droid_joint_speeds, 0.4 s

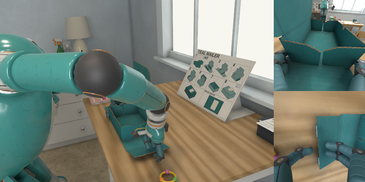R joints 94 82 -101 106 104 -46 -53, 451 -282 18, 1 27 -96, 2 96 27, 29, tips 0 -23 130, 12 22 131, -12 22 131. L joints 44 52 -40 91 124 -51 7, 460 87 22, 2 -92 -38, -100 -3 2, 126, tips 0 89 135, 12 -81 140, -12 -79 142. Torso joints 433. Base. Camera 179 -933 524, 31 89 -34, 93 -35 -7

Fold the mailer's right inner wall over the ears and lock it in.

[0.06, -0.21, -0.02, 0.09, -0.29, -0.01, 0.47, 0.63, 0.000, -0.024, 0.000, 0.000, 0.022, 0.000, 0.000, 0.022, 0.000, 0.00, 0.00, 0.00, 0.00, 0.00, 0.00, 0.00, 0.00, 0.000, 0.000, 0.000, 0.000, 0.000, 0.000, 0.000, 0.000, 0.000, 0.000, 0.000, 0.000, 0.000]
